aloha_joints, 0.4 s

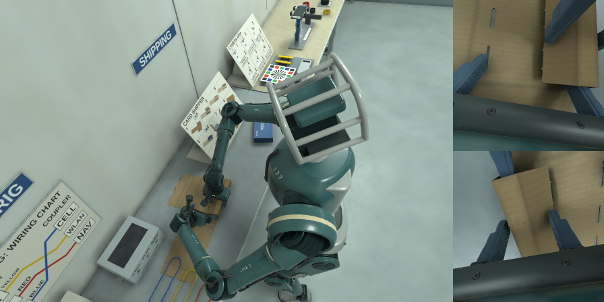R joints 73 23 -102 104 65 -77 7, 385 -45 36, 8 -2 -100, 98 -18 8, 56. L joints 50 24 -70 75 -86 63 110, 448 -4 17, -18 -64 -75, -96 27 0, 110. Torso joints 434. Base. Camera 107 542 1168, 20 -60 -77, -98 -16 -12
[0.866, 0.414, -1.229, 1.313, -1.504, 1.100, 1.917, 1.00, 1.272, 0.393, -1.778, 1.816, 1.139, -1.347, 0.122, 0.51, 0.434, 0.000, 0.000, 0.000]

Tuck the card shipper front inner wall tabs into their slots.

[0.859, 0.408, -1.247, 1.304, -1.537, 1.077, 1.942, 1.00, 1.321, 0.381, -1.807, 2.006, 1.024, -1.440, 0.329, 0.71, 0.435, 0.000, 0.000, 0.000]
